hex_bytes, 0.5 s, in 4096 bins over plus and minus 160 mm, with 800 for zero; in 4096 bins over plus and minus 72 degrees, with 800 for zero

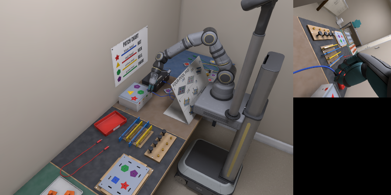R 19 913 1162, -25 97 0, -33 -9 -94, 4, tips 13 29 105, 21 45 105, 5 47 106. Base. Camera 1093, 0 64 77, 100 1 0

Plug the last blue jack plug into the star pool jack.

8027F37FA800800800FFF8008008008008008008008008008028C3800
